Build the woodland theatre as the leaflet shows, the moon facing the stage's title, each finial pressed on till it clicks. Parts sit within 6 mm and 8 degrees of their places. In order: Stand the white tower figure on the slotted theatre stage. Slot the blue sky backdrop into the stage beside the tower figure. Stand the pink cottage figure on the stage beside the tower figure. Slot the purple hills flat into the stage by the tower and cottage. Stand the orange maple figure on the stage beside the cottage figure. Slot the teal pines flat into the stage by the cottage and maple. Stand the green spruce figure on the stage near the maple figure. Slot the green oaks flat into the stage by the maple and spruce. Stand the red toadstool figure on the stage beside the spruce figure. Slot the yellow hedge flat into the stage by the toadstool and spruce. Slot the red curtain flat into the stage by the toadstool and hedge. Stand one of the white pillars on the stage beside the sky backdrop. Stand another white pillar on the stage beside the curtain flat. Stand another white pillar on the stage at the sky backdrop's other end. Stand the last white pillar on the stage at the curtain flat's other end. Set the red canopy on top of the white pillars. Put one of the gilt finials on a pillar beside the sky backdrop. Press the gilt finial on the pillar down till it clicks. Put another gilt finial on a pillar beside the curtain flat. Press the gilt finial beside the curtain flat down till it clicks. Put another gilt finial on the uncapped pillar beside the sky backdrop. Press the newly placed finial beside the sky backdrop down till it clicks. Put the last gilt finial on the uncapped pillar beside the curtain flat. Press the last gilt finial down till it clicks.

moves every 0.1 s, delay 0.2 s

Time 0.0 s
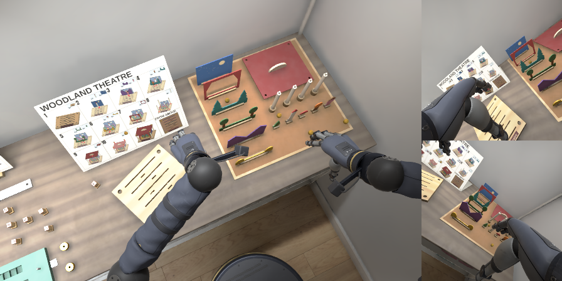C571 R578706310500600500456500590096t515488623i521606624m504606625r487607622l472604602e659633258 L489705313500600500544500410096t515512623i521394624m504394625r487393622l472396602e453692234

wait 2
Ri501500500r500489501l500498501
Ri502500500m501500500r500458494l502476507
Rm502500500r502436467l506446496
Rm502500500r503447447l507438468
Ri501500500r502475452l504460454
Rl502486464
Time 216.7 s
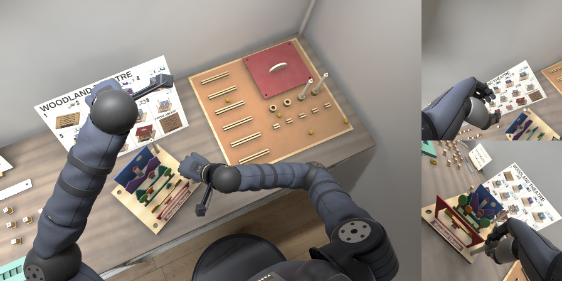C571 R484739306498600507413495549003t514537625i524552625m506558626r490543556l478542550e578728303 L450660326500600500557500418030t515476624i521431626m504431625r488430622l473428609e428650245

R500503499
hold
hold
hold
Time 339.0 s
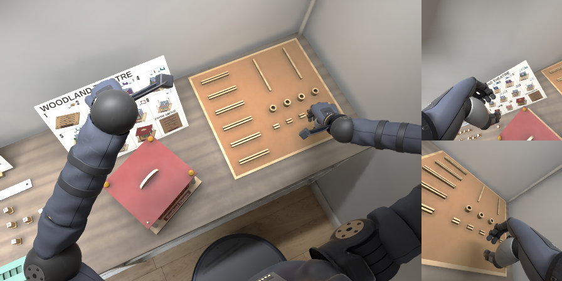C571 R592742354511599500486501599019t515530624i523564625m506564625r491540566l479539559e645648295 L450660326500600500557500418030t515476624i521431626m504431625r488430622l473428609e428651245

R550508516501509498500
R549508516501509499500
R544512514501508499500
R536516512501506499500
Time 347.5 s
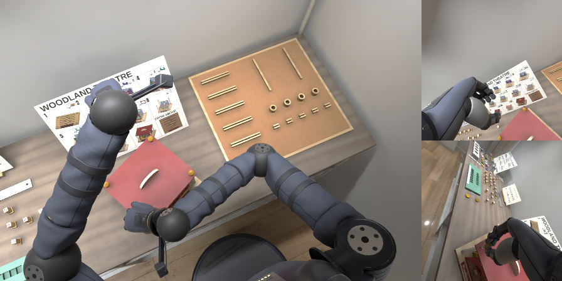C571 R453723269501599514400500508005t515537624i524556625m507559626r490543556l478542551e535704309 L450660326500600500557500418030t515476624i521431626m504431625r488430622l473428609e428651245

hold
hold
R500503500500499502500
R500507500499499504500
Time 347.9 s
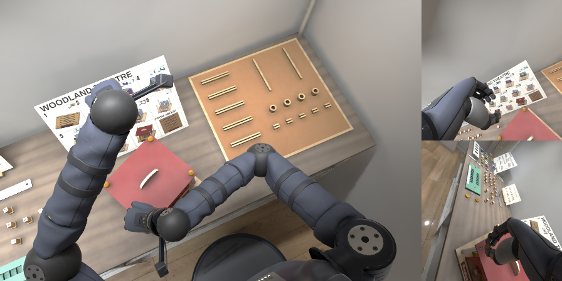C571 R453723269501599514400500508006t515536624i523556625m506559626r490543556l478542551e535704309 L450660326500600500557500418030t515476624i521431626m504431625r488430622l473428609e428651245

R501509500498499504500
R501509500499500504500
R500507500
R500504500500500501500
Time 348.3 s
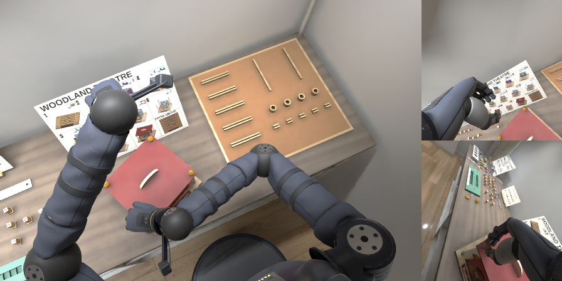C571 R453726269496599512400495507006t515536624i523556625m506559626r490543556l478542551e539707309 L450660326500600500557500418030t515476624i521431626m504431625r488430622l473428609e428651245

R500504500
R500504500t500509497i500498499m500491495
R500505500t501510497m500490495
R500507500t501511497i500497499
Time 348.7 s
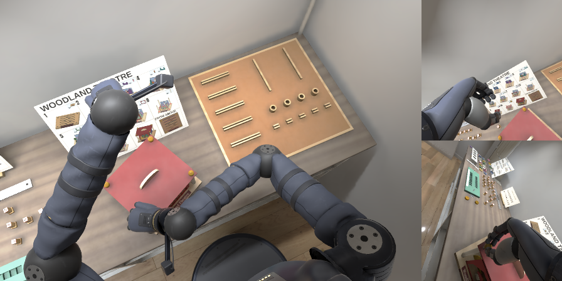C571 R453727269494599512401493507005t514537624i523556625m506559626r490543556l478542551e539708309 L450660326500600500557500418030t515476624i521431626m504431625r488430622l473428609e428650245

R501508500
R501508500i499498499
hold
R500509501
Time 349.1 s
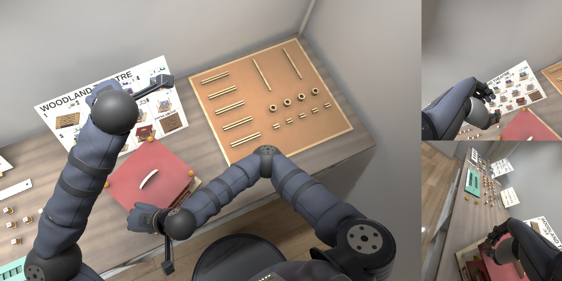C571 R453727268493599512401492507005t514537624i524556625m506559625r490543556l478542551e540708309 L450660326500600500557500418030t515476624i521431626m504431625r488430622l473428609e428650245

hold
hold
hold
hold
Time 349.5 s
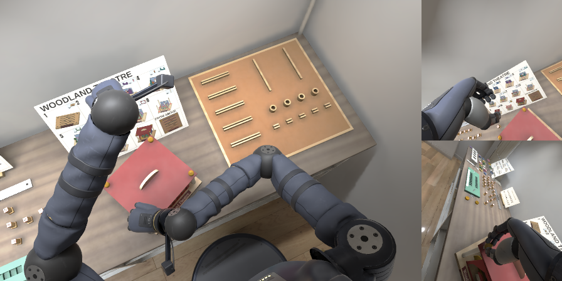C571 R453728268493599512401493507007t513536624i524557625m506559625r490543556l478542551e540708309 L450660326500600500557500418030t515476624i521431626m504431625r488430622l473428609e428651245

hold
hold
hold
hold
